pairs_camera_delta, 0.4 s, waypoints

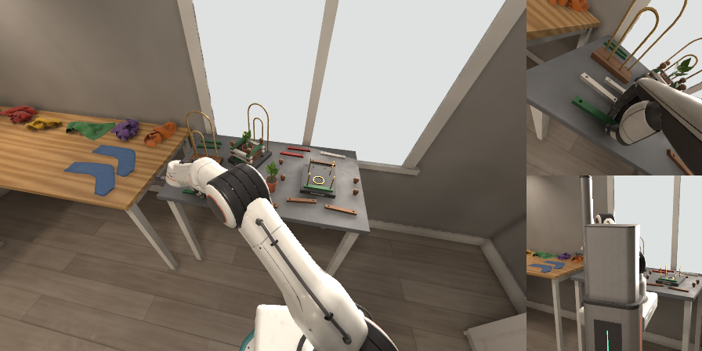R -290 81 1011, 0 71 70, 17 -69 70, 13, tips 22 50 176, 30 84 178, 5 84 178, -18 78 173, -39 81 155. Base. Camera 791, 0 -71 -70

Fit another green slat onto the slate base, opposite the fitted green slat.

position x=+0 y=-6 z=-6 rotation rx=-0.5 ry=-0.5 rz=+0.1 grip=-12 thumb thumb_x=+2 thumb_y=+20 thumb_z=-7 index index_x=-1 index_y=-12 index_z=-4 middle middle_x=+0 middle_y=-6 middle_z=-2 ring ring_x=+0 ring_y=+0 ring_z=+0 little little_x=+0 little_y=+0 little_z=+0
